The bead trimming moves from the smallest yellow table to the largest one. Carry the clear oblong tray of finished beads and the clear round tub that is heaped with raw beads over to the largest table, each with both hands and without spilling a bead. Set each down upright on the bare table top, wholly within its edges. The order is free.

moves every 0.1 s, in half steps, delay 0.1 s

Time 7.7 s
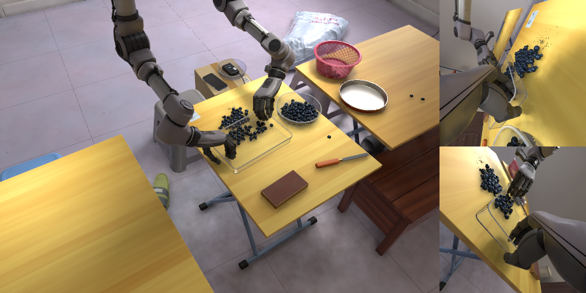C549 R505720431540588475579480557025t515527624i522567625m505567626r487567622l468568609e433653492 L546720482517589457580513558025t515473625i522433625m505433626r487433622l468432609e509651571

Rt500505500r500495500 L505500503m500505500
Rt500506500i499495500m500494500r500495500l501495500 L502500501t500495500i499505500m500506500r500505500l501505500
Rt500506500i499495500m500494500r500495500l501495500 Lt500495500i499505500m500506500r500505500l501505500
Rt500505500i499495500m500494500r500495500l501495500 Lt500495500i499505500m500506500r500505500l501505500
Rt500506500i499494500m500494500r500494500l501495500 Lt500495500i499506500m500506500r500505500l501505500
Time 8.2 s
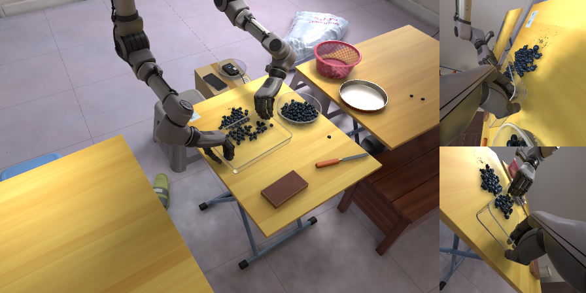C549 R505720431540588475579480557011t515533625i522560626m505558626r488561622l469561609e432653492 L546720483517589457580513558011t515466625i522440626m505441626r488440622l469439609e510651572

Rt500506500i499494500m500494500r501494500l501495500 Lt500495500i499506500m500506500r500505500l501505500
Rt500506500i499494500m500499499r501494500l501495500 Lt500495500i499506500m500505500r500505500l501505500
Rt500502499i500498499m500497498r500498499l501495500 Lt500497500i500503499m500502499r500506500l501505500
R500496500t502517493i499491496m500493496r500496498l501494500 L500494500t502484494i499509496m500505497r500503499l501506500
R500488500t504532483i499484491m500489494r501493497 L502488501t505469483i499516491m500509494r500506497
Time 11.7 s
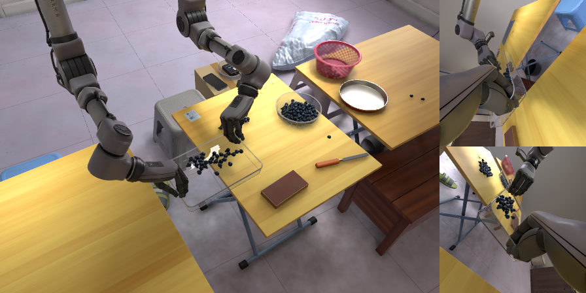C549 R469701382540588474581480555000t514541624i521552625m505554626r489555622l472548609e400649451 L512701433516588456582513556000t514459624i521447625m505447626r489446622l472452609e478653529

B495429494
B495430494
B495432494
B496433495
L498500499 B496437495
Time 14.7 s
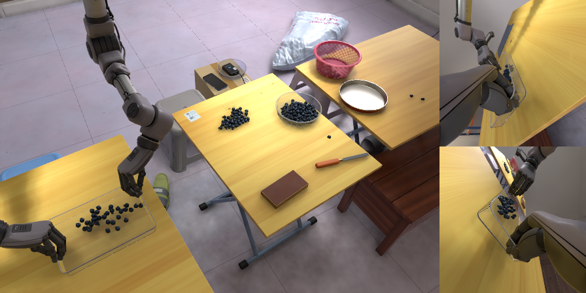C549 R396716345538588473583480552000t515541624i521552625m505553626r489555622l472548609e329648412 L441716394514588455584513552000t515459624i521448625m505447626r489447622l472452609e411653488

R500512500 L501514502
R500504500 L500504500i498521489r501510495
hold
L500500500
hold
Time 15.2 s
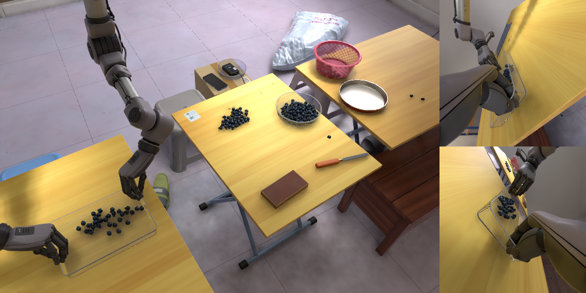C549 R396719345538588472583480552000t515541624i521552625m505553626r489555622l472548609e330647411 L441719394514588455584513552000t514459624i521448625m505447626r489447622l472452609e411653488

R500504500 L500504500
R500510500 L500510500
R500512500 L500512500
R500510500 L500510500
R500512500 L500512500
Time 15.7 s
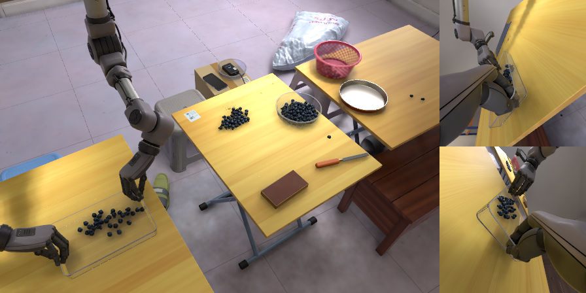C549 R396720345538588472583480552000t515541624i521552625m505553625r489554621l472548609e330647410 L441720394514588455584513552000t514459624i521448625m505447626r489447622l472452609e412653487

R500500500 L500500500
hold
R500500500 L500500500
hold
hold
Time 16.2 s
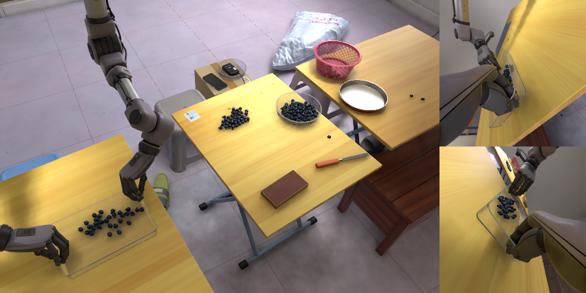C549 R396720345538588472583480552000t515541624i521552625m505553625r489554621l472548609e330647410 L441720394514588455584513552000t514459624i521448625m505447626r489447622l472452609e412653487

hold
R500500500500500500500t504522490i499489495m500492496r500495498 Lt505477490i499512495m500506497r500505497
Rt500502500i500499500m500499500r500499500 Lt500498500i500501500m500501500r500501500
Rt500499500i500501500m500501500r500501500l500501500 Lt500501500i500499500m500499500r500499500l500499500
L501500502500500500500
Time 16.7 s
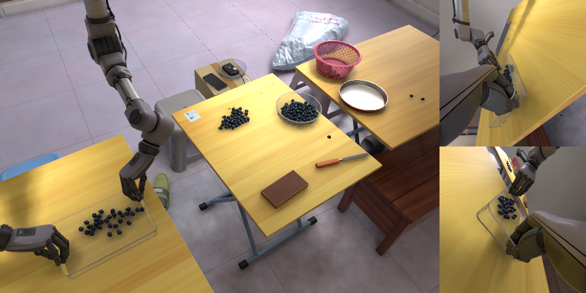C549 R396720345538588472583480552000t515539624i521553625m505554626r489555622l472548609e330647410 L441720394514588455584513552000t514461625i521447626m505446626r489446622l472452609e412653487

Rt500500499i500501499m500501499r500501500l500502500 Lt500500499i500499499m500499499r500499500l500498500
Rr500501500l500502500 Lr500499500l500498500
Rt500496500i500504500m500504500r500505500l499505500 Lt500504500i500496500m500496500r500496500l499495500
Rt501491500i501509500m500509500r499509499l498508500 L500500500t501509500i501491500m500491500r499492499l498492500
Rt501490500i501509500m500509500r499508500l498511500 Lt501509500i501490500m500491500r499491500l498489500
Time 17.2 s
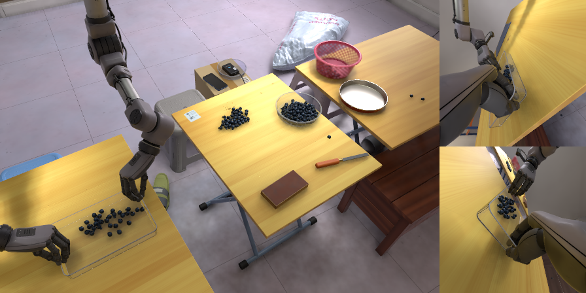C549 R396720345538588472583480552005t515536624i521557625m505557625r488559622l471552609e330647410 L441720394514588455584513552005t514464624i521443625m505443626r488443622l471448609e412653487

Rt500494500r500504500l498507500 Li501494500l499493500
Rm500502500l499507500 Lt500502500m500498500r500498500l499493500
Rl499505500 Ll499495500
R500486500i500501500r500501500l499505500 L500486500t500501500i500499500m500499500r500499500l499495500
R500458500 L500458500
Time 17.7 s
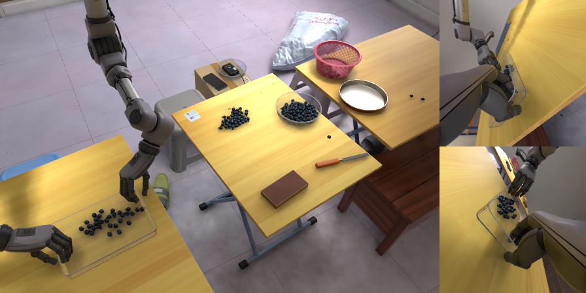C549 R396720345538588472583480552021t515529624i522564625m505565625r488565621l468564609e330647410 L441720394514588455584513552020t515471624i522435625m505435625r488436622l468436609e412653487

R499432504t500498500i500502500m500502500r500502500l499503500 L498432501t500502500i500498500m500498500r500497500l499497500
R497416513502500499500 L494418502501500502500r500498500
R496416530 L489418505499502504500
R494426554503502497500 L484426511500502508500
R490442575505502496500 L478442517499502511500
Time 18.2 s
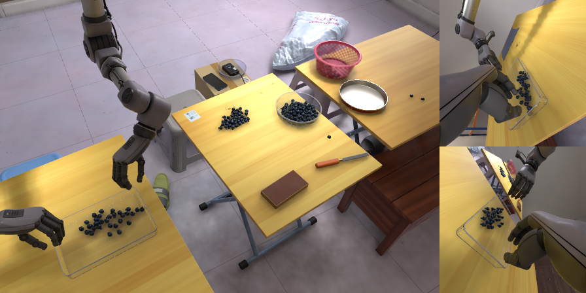C549 R395701349538588473583480551025t515527624i522566625m505567625r487567622l468568609e326650418 L439701395512588455584515552024t515473624i522433625m505433625r487433622l468432609e408653490

R487460589507502496500 L470460519499502511500
R488476591 L467476517499504513500
R487486589505500496500 L469484515499504513500
R491494573506500498500 L477494515499502511500
R492498554506500498500 L482498511498502507500
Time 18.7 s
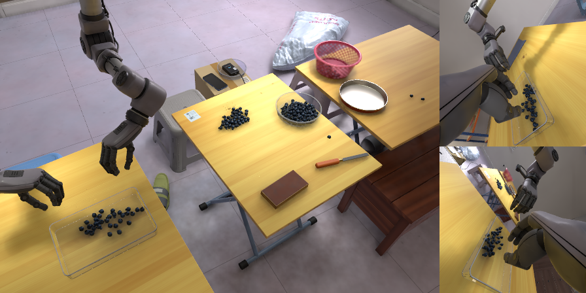C549 R392692372541588476583475549025t515527624i522566625m505567625r487567622l468568609e321653440 L431693400502589454584524549024t515473624i522433625m505433625r487433622l468432609e404653494

R496500532 L491500505499502504500
R497502513 L496500501
R501500502
hold
hold
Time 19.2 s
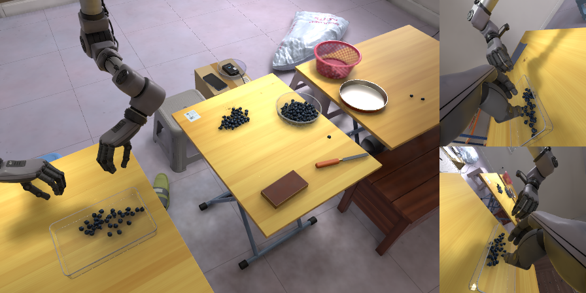C549 R391692378541588478583474549025t515527624i522566625m505567625r487567622l468568609e321653448 L429693401499589454583526549024t515473624i522433625m505433625r487433622l468432609e404653496

B500501500
B501505502
B502512503
B503519505
B504526507
B505532509
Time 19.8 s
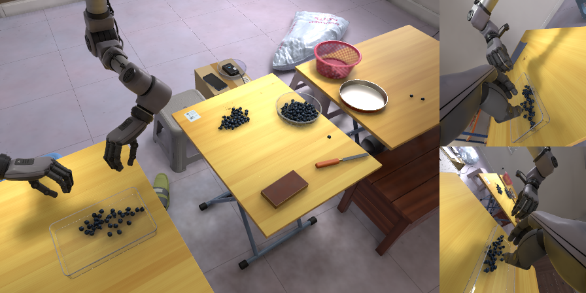C549 R397692381541589478583474549025t515527624i522566625m505567625r487567622l468568609e325653449 L435693403499589453583526549024t515473624i522433625m505433625r487433622l468432609e408653498

B506539511
B506544513
B507550514
B508553515
B508558516
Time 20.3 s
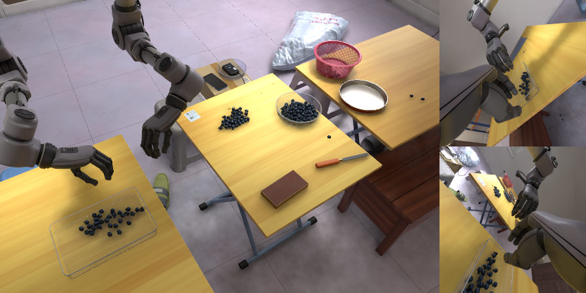C549 R423692392542588480580474553025t515527624i522566625m505567625r487567622l468568609e347653456 L460693416502589454580526553024t515473624i522433625m505433625r487433622l468432609e427653508

B509562517
B509566519
B510569520
B510571520
B510574520
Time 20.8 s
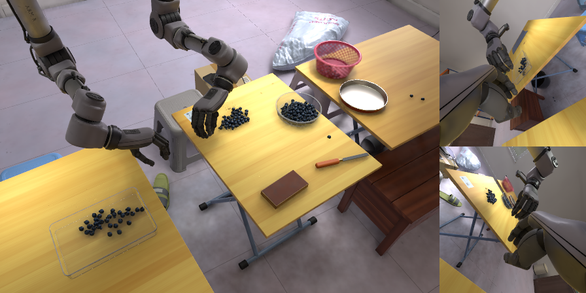C549 R461692409543589483577474558025t515527624i522566625m505567625r487567622l468568609e379653468 L496693436505589454577526558024t515473624i522433625m505433625r487433622l468432609e455653526

B510574521
B510574521
B510574521
B510571520
B510571520
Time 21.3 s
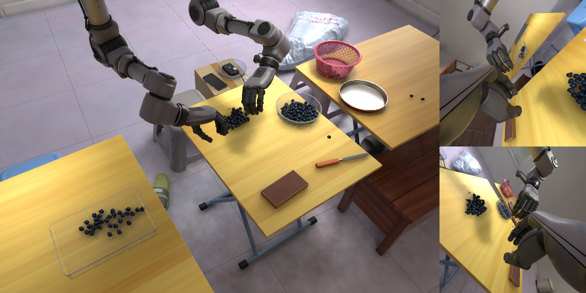C549 R498692431545588486572474564025t515527624i522566625m505567625r487567622l468568609e416653485 L531692460508589454573526564024t515473624i522433625m505433625r487433622l468432609e488653549

B510568519
B509564518
B509561517
B508558516
B508554515
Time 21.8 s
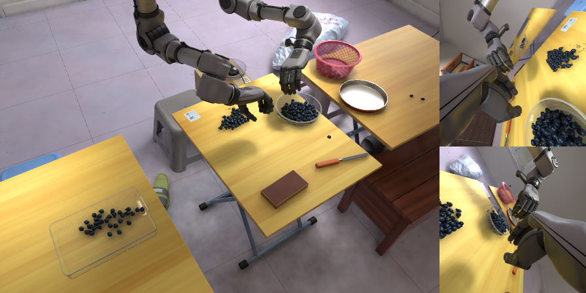C549 R537692457545589489567474569025t515527624i522566625m505567625r487567622l468568609e448653503 L568693488511588455567527569024t515473624i522433625m505433625r487433622l468432609e515653571

B507547513
B506542512
B505536510
B504530509
B504524507
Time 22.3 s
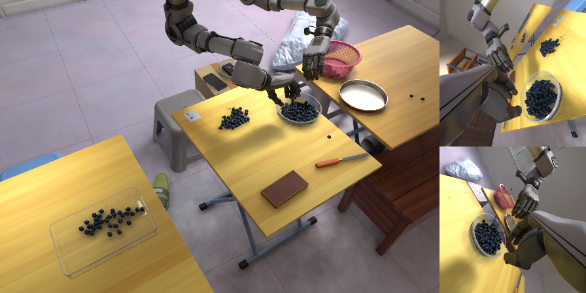C549 R559692474546589492564474572025t515527624i522566625m505567625r487567622l468568609e470653517 L589693507513589455564527572024t515473624i522433625m505433625r487433622l468432609e534653588

B503517505
B502511503
hold
hold
hold
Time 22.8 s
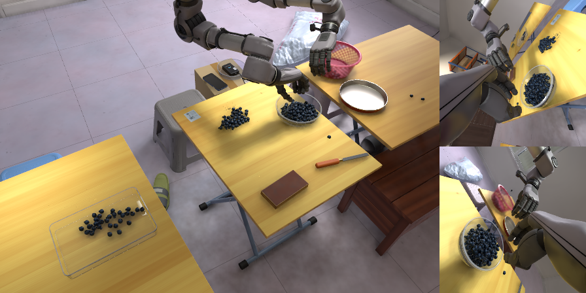C549 R566692479546588492563474573025t515527624i522566625m505567625r487567622l468568609e477653522 L595693512514589456563526573024t515473624i522433625m505433625r487433622l468432609e540653594

hold
hold
hold
hold
R499502498i500502500 L499502498m500501500
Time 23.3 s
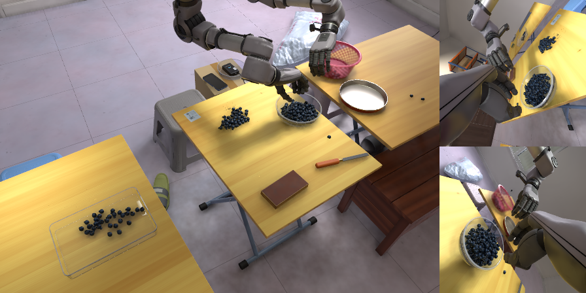C549 R565692479546588492563474573025t515527624i522566625m505567625r487567622l468568609e477653522 L594693512514589456563526573024t515473624i522433625m505433625r487433622l468432609e539653594

R499512498r500499500l500498500 L499512498t500499500r500501500l500502500
R499524498t501506499i500498500m500498499 L497524497t501493499i500503499m500502499
R496538495t500500501i500500501m500499500l500499500 L491538490t500499500i500501500m500501500
R493548489t500499500m500500501 L487548483t500495499i500503500m500502500r500501500
R492556486t501507498i500497499m500497499 L485556477t499503501i500499501m500500501
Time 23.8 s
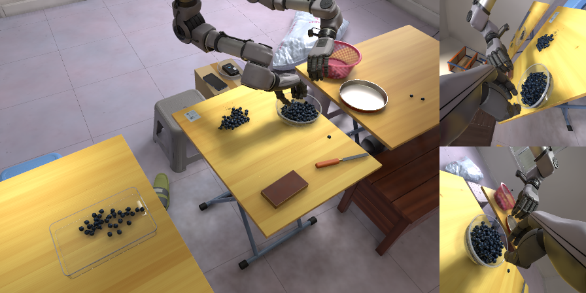C549 R565699478546589492563474573023t515529624i522567625m505566625r488566622l468567609e476653520 L593699511514589456563527573019t515469624i522435625m505435625r488434622l468434609e539653593

R492562488499502498500t500501500i500498500m500499500 L487562477
R496562493t500499501 L492560486t500503501i500499500m500499500
R499560498 L496558495
R500552500 L498552501
R500538500 L501538502
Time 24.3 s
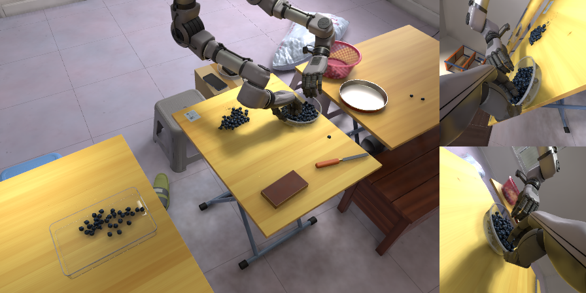C549 R564715476547588492564473572022t515528625i522566626m505565625r488566622l468567609e475653515 L591715506514589456563527573022t515471625i522435625m505435626r488434622l468434609e540653589

R498522499 L500522500
hold
hold
R501500502
hold
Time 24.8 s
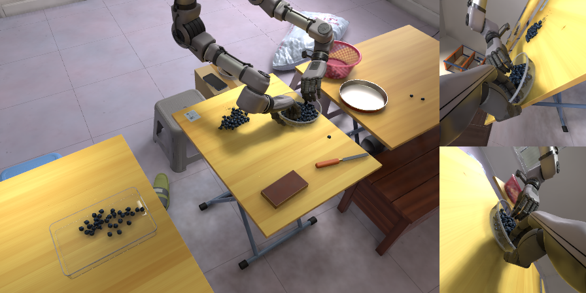C549 R564719475547588492564473572022t515528625i522566626m505565625r488566622l468567609e476653514 L591719506514588456563526573022t515471625i522435625m505435625r488434622l468434609e542653589

hold
hold
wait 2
Rt500504500i500496500m500497500r500497500l501497500 Lt500496500i500503500m500504500r500503500l501503500
Rt500506500i499494500m500495500r500495500l501495500 Lt500494500i500504500m500505500r500505500l501505500
Rt500506500i499494500m500495500l501495500 Li500504500m500505500r500505500l501505500
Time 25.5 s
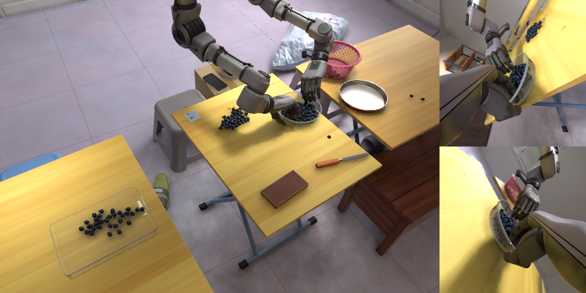C549 R564719476546588492564473572021t515529625i522565626m505564625r488565622l468566609e476653514 L591719507514589456563526573020t515471625i522435625m505435626r488435622l468434609e542653589

Rt500506500i499494500m500495500r500495500l501495500 Lt500495500i500505500m500506500r500505500l501505500
Rt500505500i499494500m500495500r500495500l501495500 Lt500495500i500505500m500506500r500505500l501505500
Rt500505500i499494500m500495500r500495500l501495500 Lt500495500i500505500m500506500r500500499l501505500
Rt500505500i499494500m500495500r500499500l501495500 Lt500495500i500505500r500499500l501505500
Rt500502500m500495500l501495500 Lt500495500i500505500m500500499l501505500
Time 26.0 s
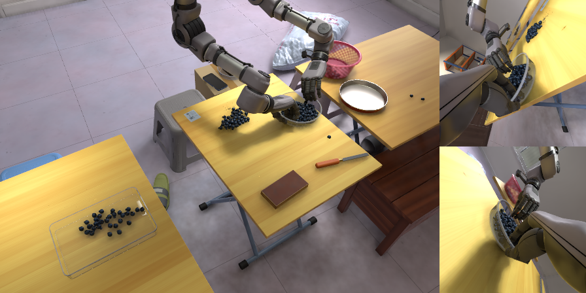C549 R564719476547588492564473572003t515537625i521555626m505556625r488558622l470558609e476653514 L591719506514588455563527573004t515462625i521443625m505444626r488441622l470443609e542653589

Rt501509497i500494498m500498499r500498499l501493500 Lt500500499i499506500
Rt503525488i499487493m500495496r500496498 Lt501490497i500505498m500506498r500502499l501504500
Rt506538478i498480489m500491494r500494498 Lt503475489i499512494m500511496r500504498
Rt506540476i498477488m500489494 Lt505462479i498519489m500514494r500505498
R500496500 L501498502t506459476i498521489m500514493
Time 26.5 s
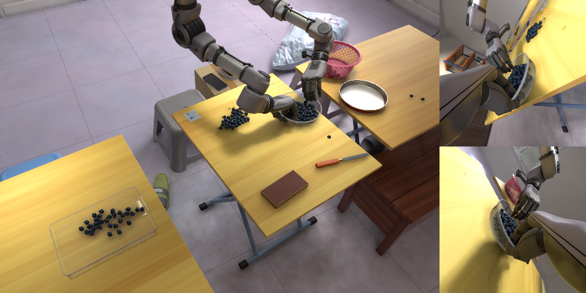C549 R564719476546588492564473572000t515540624i521553626m505555625r488558621l471550610e476653514 L591719506514588456563527573000t515460624i521446626m505444626r488440621l471448610e542653589

R500492500t507538477i498477488 L500492500
R500482500m500488494r501493497 L500480500t507464479i498520490
R502468499500500500500 L500468500t506471485i499516492m500512494r500503499
R502456499 L499454498t505472486i499516493
R500446500 L499446498t505470484i499517492
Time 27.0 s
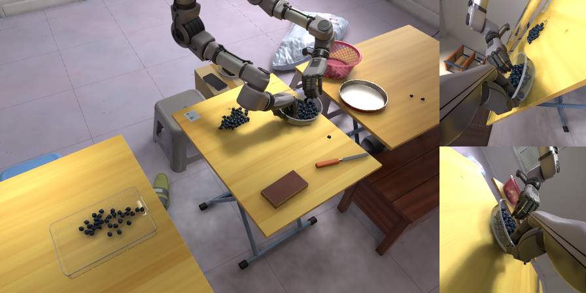C549 R564715476547588492563473572000t514541624i521553626m505554625r488558622l471549609e475653515 L591715507514589456563526573000t515458624i521446625m505444626r488441621l471450609e541653589

R500444500 L500446500
R500450500 L500450500t506466481i498519491m500513493
R502460499 L502460499t507463478i498521489m500515492r500504499
R502474499 L501474498t507462476i498522488
R502486499 L500486500i498522489
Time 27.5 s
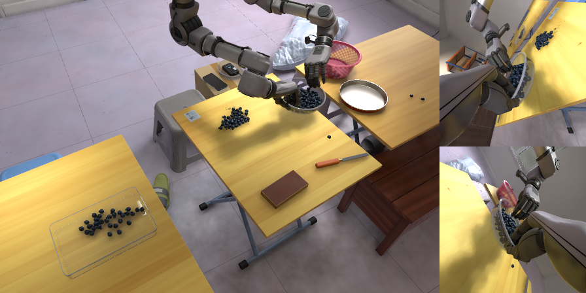C549 R564702476546588492563473573000t514541624i521553626m505554625r488558621l471549609e474653517 L591702507514589456563526573000t515458624i521445625m505444626r488442621l471450609e537652589

L500494500
hold
hold
hold
B500498499
